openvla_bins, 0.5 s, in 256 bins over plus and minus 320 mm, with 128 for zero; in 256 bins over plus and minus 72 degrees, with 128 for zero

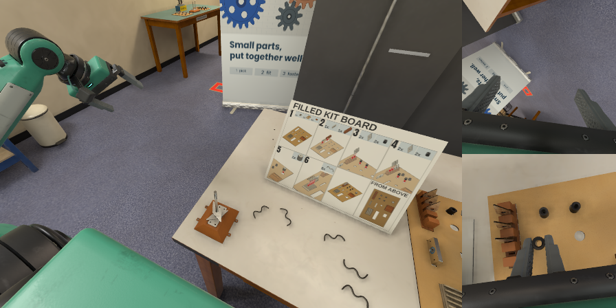R 681 171 563, 23 28 93, 90 31 -32, 18. L -317 -170 591, 33 15 93, -83 51 21, 110. Base. Camera 1384, 0 -72 -70

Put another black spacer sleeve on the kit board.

134 140 139 128 128 128 0 128 128 128 128 128 128 255 128 128 128
